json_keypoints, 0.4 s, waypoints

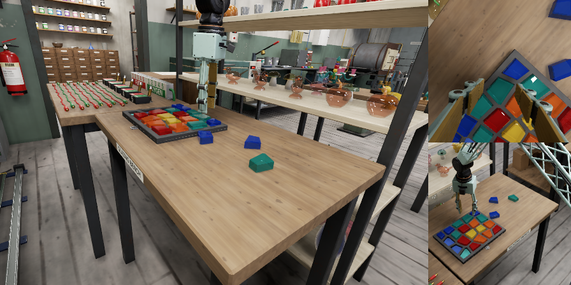R 877 41 880, 0 1 -100, -83 -55 -1, 73. Camera 384 -637 1073, 58 72 -38, 80 -60 6
{"arm": {"points": [876.4, 39.1, 999.8, 915.4, 66.3, 880.3, 838.0, 15.2, 879.4]}}

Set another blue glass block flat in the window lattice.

{"arm": {"points": [881.2, -110.5, 1000.2, 914.7, -77.7, 880.4, 849.2, -143.4, 880.0]}}
